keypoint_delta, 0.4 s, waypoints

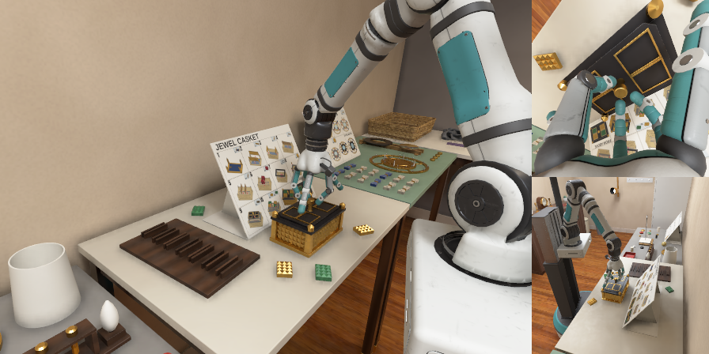R 151 392 892, 0 100 0, -78 0 62, 32, tips 0 -24 147, 112 -36 130, 15 20 147, -14 20 146, -110 -36 131. Base. Camera 518, 2 35 94, 100 -5 0

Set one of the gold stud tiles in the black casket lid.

R556474512517501505485501494t500493500i501500498m503506500r496506500l497499497 B500500500
